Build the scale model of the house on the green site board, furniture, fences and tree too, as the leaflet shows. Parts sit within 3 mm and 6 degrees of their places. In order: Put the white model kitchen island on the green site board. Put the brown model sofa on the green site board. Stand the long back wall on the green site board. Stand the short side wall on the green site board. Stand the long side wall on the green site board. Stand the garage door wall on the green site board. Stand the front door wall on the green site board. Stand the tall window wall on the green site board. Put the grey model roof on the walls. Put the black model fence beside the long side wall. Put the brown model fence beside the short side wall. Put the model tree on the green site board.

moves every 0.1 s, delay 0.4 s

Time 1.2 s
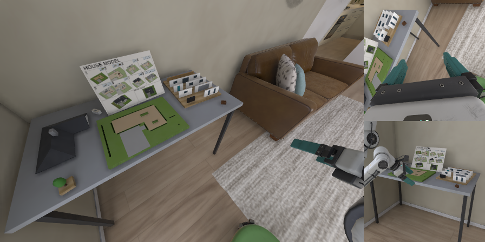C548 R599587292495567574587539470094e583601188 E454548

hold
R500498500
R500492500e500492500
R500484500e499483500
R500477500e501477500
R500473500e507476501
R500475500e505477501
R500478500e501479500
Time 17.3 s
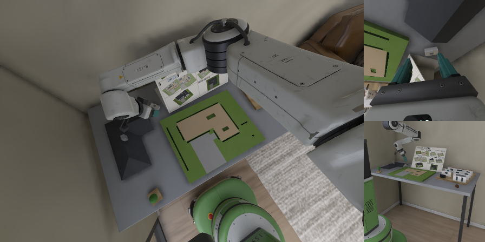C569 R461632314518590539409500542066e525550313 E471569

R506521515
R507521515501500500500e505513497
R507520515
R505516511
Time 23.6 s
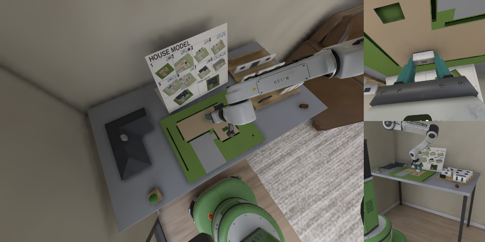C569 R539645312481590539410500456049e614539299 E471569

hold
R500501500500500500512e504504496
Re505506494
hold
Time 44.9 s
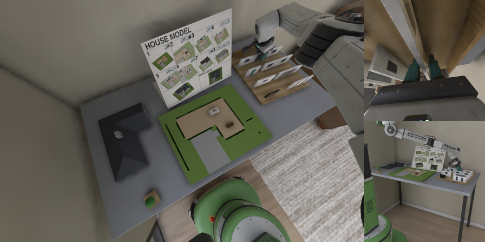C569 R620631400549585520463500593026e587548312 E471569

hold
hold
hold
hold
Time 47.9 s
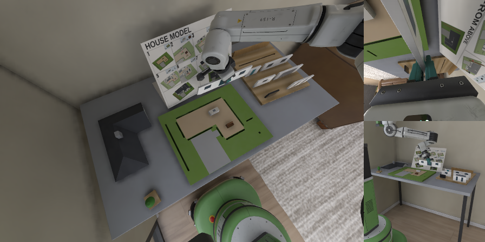C569 R549614339548585523457500590012e595535312 E471569

R473517475e464505508
R485526486500499500500e478516502
R494524494
R498516499
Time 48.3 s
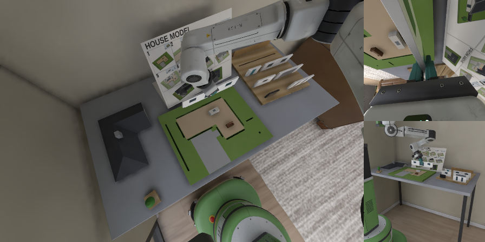C569 R532617324548585523456500590012e576533319 E471569

R500508500500500501500
hold
hold
hold
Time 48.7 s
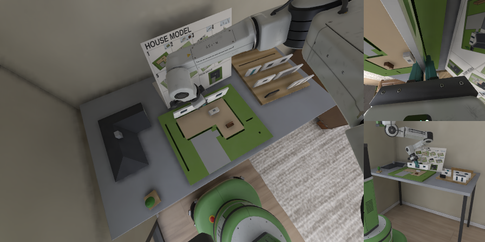C569 R526626319548585524456500590012e570539319 E471569

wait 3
R499499501
R498500501
R499502501
R500504500
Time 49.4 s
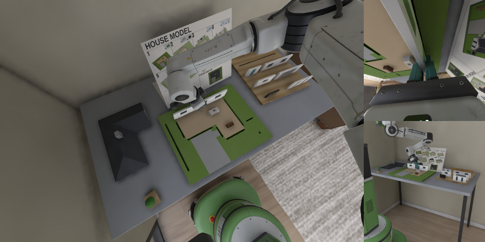C569 R526627319547585523456500590012e570540319 E471569

R500505500
R500506499
R500506500
R501506500
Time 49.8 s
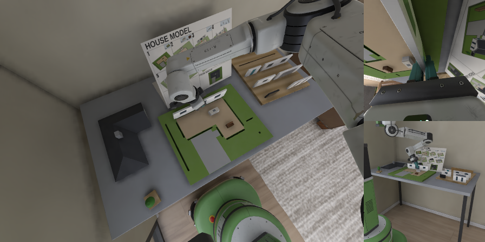C569 R525628319547585523456500590012e570540319 E471569

R501503501
hold
hold
R501501501501500499510
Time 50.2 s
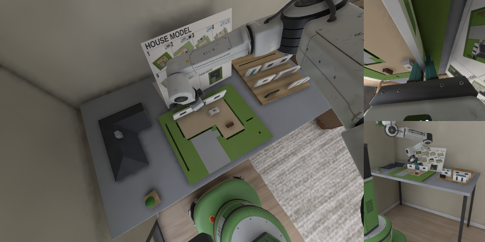C569 R525630319547585523456500590012e569541319 E471569

hold
R501500501
hold
R500500500
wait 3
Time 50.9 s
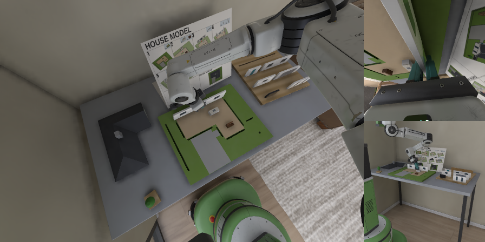C569 R525630319547585523456500590022e569541319 E471569

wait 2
R500491500
R500481500
R502468501
R507461502500501500504
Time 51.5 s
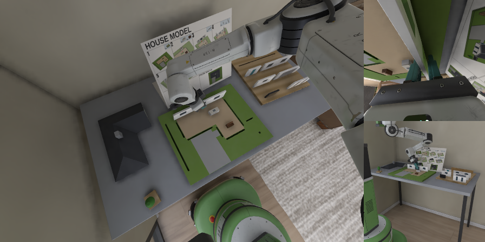C569 R525630319547585524456500590022e569541319 E471569

R522468509e529475498
R538483515499501501500e543480492
R548495519499501502500e550486486
R550501521499501502500
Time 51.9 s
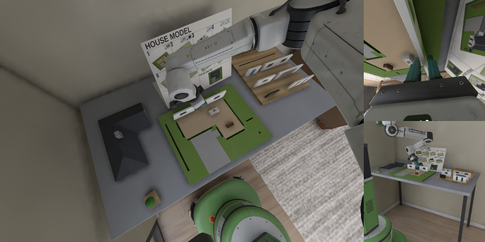C569 R526620320547585524456500590022e572533320 E471569

R550503521499502502500
R551504521499502501500
R551504520499501501500
R550503521499501502500e539493476
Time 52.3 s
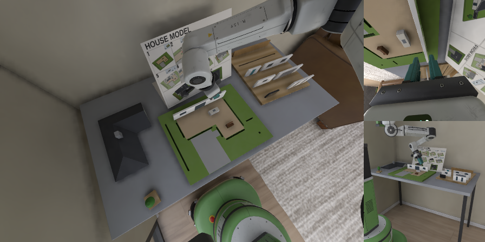C569 R542614326546586522457500590026e592526315 E471569

R550503520499502502500e535495476
R550503521499502502500
R550503521500501502500
R550504520500501502500
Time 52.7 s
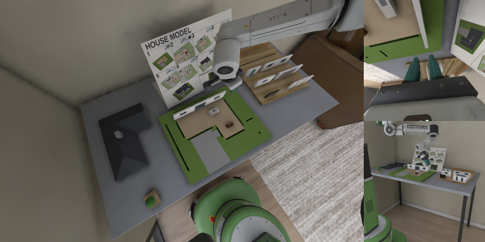C569 R564616335544587520459500591026e609522305 E471569

R549504520499501502500
R546503519
R534502513500501501500
R520501508
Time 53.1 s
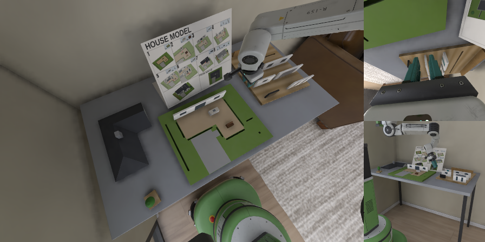C569 R586618343542589518461500592026e620519295 E471569

R508500504
hold
hold
hold
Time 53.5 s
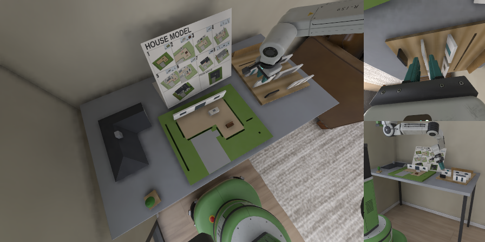C569 R603619350540590516463500593026e625519290 E471569

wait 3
R507509503
R514519506e503517497
R518524507
R517523506
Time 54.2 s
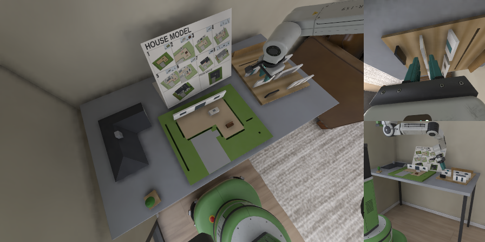C569 R604619350541590516463500593026e625519290 E471569

R514518505500500500500
R509512503
R505506502
hold
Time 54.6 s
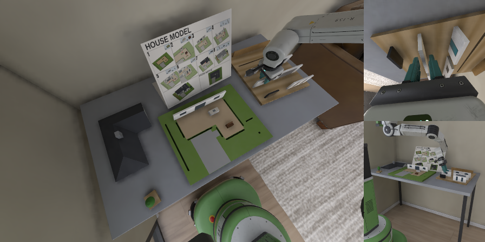C569 R611628353541590516463500593026e626526289 E471569

hold
R499499499500500500474
hold
R500500500
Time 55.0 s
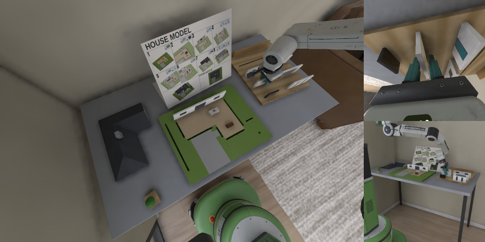C569 R614632354540590516463500593026e625529289 E471569

hold
hold
hold
hold
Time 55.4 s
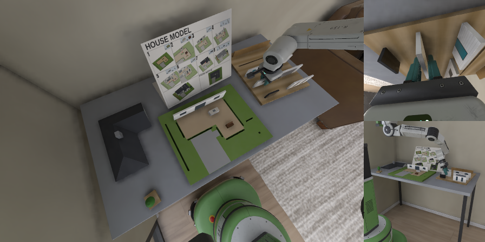C569 R614632354541590516463500593013e625529289 E471569

hold
R500492500
R499482500
R495468499500498500500
R488460496500495500500
R473465492500490500500
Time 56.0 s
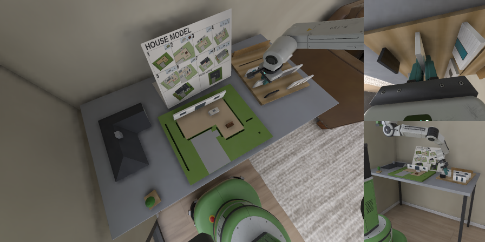C569 R613632354540590516463500593011e626528289 E471569

R460477488500486500500
R452489486499483500500e494490506
R450495486499481500500
R448498485500481500500
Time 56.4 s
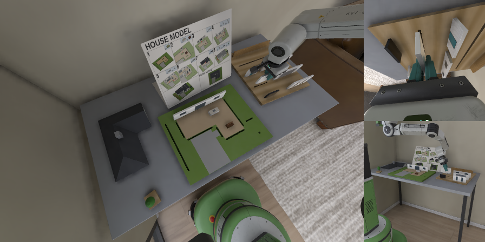C569 R610618353540590519458500591011e627517288 E471569

R449498484500481500500
R449499483500481500500
R450498482500481501500
R451498480500481501500
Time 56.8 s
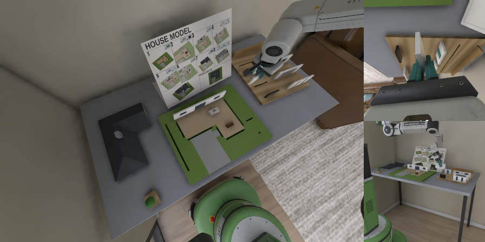C569 R589613347534590528436500577011e623513292 E471569

R452498479500481500500e482503516
R452498477500481500500e479505517
R452498475500481500500e476505518
R454498472500482500500e475505518
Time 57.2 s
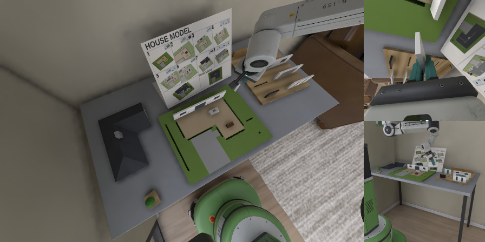C569 R567612340524590536417500556011e616512298 E471569

R455498470499482500500e473505518
R456498468499481500500e470505518
R457499466500481500500e467508518
R458498464500481501500e466511516
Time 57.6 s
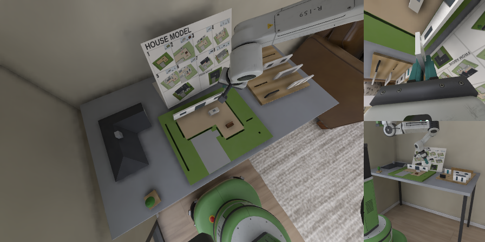C569 R546612330513590542405500530011e606514306 E471569

R459498463500481501500
R460498462500481500500
R459498462500481500500
R459499462500481500500
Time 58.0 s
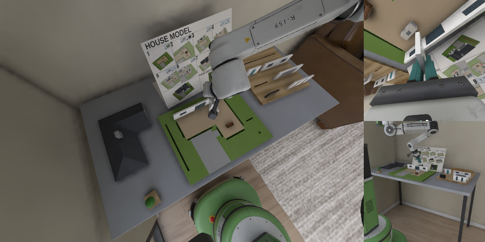C569 R527611317501590543400500503011e593517314 E471569

R461501463500482500500
R468512471500485500500e460520505
R477524482500490500500e472525502
R488532493499495500500e485526498
